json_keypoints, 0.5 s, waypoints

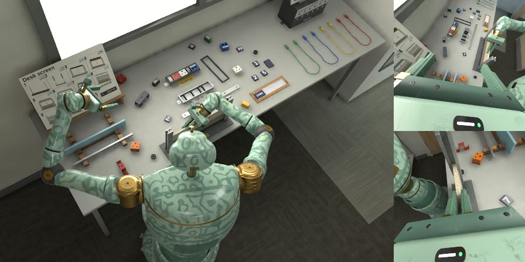R 463 -44 905, -34 70 -63, 90 43 -1, 9. L 518 309 1172, 45 -65 -61, -82 -57 0, 110. Base. Camera -433 164 2642, 45 -13 -88, -15 -99 8
{"right": {"points": [503.9, -128.3, 980.6, 449.9, -50.5, 905.5, 476.5, -37.9, 905.2]}, "left": {"points": [464.1, 386.6, 1245.6, 465.3, 271.7, 1172.0, 571.7, 346.4, 1171.8]}, "base": [0.0, 0.0, 0.000]}

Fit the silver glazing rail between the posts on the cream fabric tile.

{"right": {"points": [503.5, -128.7, 980.3, 443.2, -53.9, 905.1, 482.5, -35.4, 904.6]}, "left": {"points": [464.3, 386.7, 1245.4, 497.8, 294.5, 1171.7, 539.4, 323.8, 1171.6]}, "base": [-0.2, 0.0, 0.000]}
